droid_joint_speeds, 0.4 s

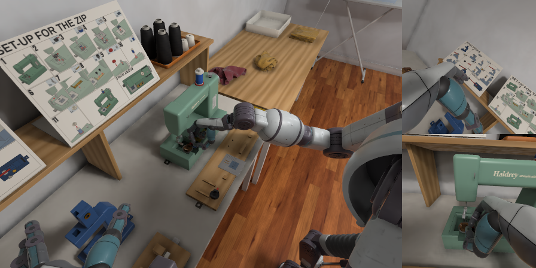R joints 39 16 -41 108 15 -62 53, 660 117 88, 7 50 -86, 99 6 11, 3, tips 24 40 133, 27 73 136, 9 55 81. L joints 5 25 67 139 58 -71 67, 421 599 455, 87 -37 -32, -42 -90 -9, 119, tips 21 13 152, 30 -130 154, 6 -130 154. Torso joints 514. Base. Camera 160 566 850, 50 -48 -72, -68 -73 1

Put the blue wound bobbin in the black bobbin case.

[-0.24, 0.13, -0.05, 0.39, -0.11, -0.08, 0.05, 1.00, 0.002, 0.004, -0.002, 0.000, 0.000, 0.000, 0.000, 0.000, 0.000, 0.01, 0.01, 0.00, -0.01, 0.00, 0.00, 0.00, 0.00, 0.000, 0.000, 0.000, 0.000, 0.000, 0.000, 0.000, 0.000, 0.000, -0.002, 0.000, 0.000, 0.000]
